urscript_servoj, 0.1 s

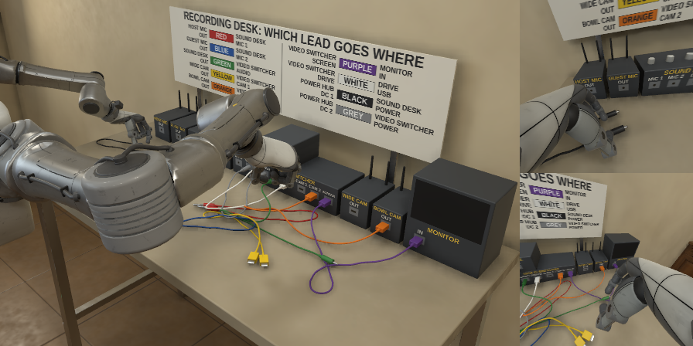R joints 124 119 -119 122 -105 55 -100, 500 -443 1092, 27 33 -91, 77 -64 -1, 10, tips 17 32 122, 18 69 124, 7 47 80, -11 43 71. L joints 60 73 -70 95 -121 39 -101, 682 295 892, 14 -39 -91, -94 -33 0, 10, tips 17 -32 122, 18 -70 123, 7 -47 80, -11 -43 71. Torso joints 699. Base. Camera -237 -1087 1609, 65 61 -45, 68 -73 0
servoj([2.1617, 2.0709, -2.0797, 2.1303, -1.8310, 0.9658, -1.7382]) # right
rq_move(230) # right
set_thumb([0.017, 0.032, 0.122]) # right
set_index([0.018, 0.069, 0.124]) # right
set_middle([0.007, 0.047, 0.080]) # right
set_ring([-0.011, 0.043, 0.071]) # right
servoj([1.0476, 1.2727, -1.2141, 1.6645, -2.1057, 0.6848, -1.7679]) # left
rq_move(230) # left
set_thumb([0.017, -0.032, 0.122]) # left
set_index([0.018, -0.070, 0.123]) # left
set_middle([0.007, -0.047, 0.080]) # left
set_ring([-0.011, -0.043, 0.071]) # left
set_torso([0.699])
set_base([0.000, 0.000, 0.0000])

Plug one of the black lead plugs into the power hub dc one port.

rq_move(231) # right
set_ring([-0.011, 0.043, 0.072]) # right
servoj([1.0252, 1.2707, -1.2129, 1.6650, -2.1296, 0.6631, -1.7526]) # left
rq_move(229) # left
set_index([0.018, -0.070, 0.124]) # left
set_base([0.000, 0.000, -0.0001])
